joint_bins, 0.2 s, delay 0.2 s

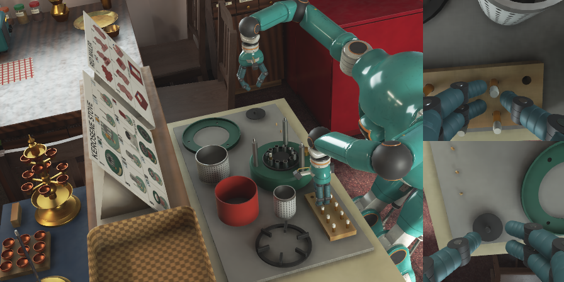R joints 115 104 -69 112 109 -98 41, 437 -377 200, 0 -1 -100, 100 -7 0, 25, tips 0 -22 146, 12 20 147, -12 20 147. L joints 132 69 -103 129 -82 68 -14, 397 143 59, -1 0 -100, -14 -99 0, 13, tips 0 16 146, 12 -15 147, -12 -14 147. Torso joints 356. Base. Camera 929 1283 1245, -15 -79 -60, -96 26 -11

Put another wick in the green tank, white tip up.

128 128 128 128 128 128 128 51 128 128 128 128 128 128 128 128 128 128 128 128 128 128 128 126 0 128 126 128 128 130 128 128 129 128 128 128 128 128
